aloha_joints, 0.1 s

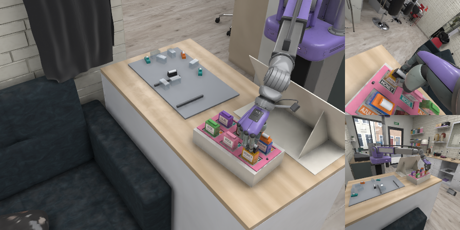R joints -33 90 235 -15 -56 26, 753 432 1014, 0 0 -100, 98 20 0, 12, tips 16 32 122, 23 60 122, 8 59 123, -8 29 65, -17 31 58. Torso joints 709. Base. Camera 1453 959 1869, -44 -61 -65, -82 58 1
[-0.583, 1.579, 0.235, -0.268, -0.984, 0.461, 0.13, 0.016, 0.032, 0.122, 0.023, 0.060, 0.122, 0.008, 0.059, 0.123, -0.008, 0.029, 0.065, -0.017, 0.031, 0.058, 0.709, 0.000, 0.000, 0.000]

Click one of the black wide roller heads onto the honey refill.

[-0.582, 1.562, 0.235, -0.266, -0.975, 0.464, 0.00, 0.022, 0.076, 0.094, 0.020, 0.039, 0.114, 0.004, 0.033, 0.106, -0.008, 0.029, 0.063, -0.016, 0.031, 0.058, 0.709, 0.000, 0.000, 0.000]
